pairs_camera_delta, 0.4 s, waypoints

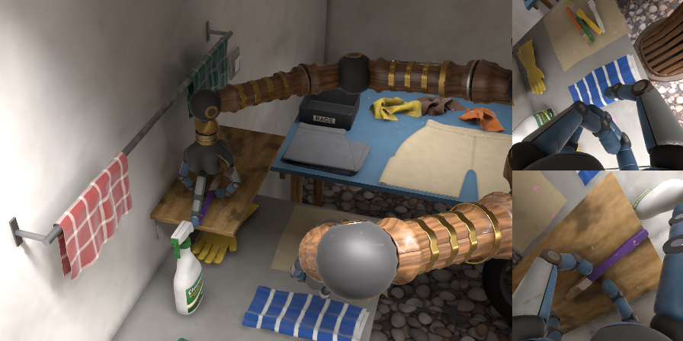R -126 65 1741, 0 81 59, -98 -13 17, 32, tips 0 -26 163, 147 0 157, 0 25 163, -144 0 159. L 156 258 1520, 2 43 90, 100 0 -2, 38, tips 0 30 175, -27 0 110, 0 -27 179, 12 0 139. Base. Camera 2206, -1 -81 -59

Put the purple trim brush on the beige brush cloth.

R: position x=+1 y=+13 z=+10 grip=-1 thumb thumb_x=+0 thumb_y=+0 thumb_z=+0 index index_x=+0 index_y=+0 index_z=+0 middle middle_x=+0 middle_y=+0 middle_z=+0 ring ring_x=-3 ring_y=+0 ring_z=-3 | L: position x=+0 y=+0 z=+0 grip=+1 thumb thumb_x=+0 thumb_y=+0 thumb_z=+0 index index_x=+1 index_y=+0 index_z=+4 middle middle_x=+0 middle_y=+0 middle_z=+0 ring ring_x=+5 ring_y=+0 ring_z=-11 | base forward=+0 left=+0 turn_left=+0.0
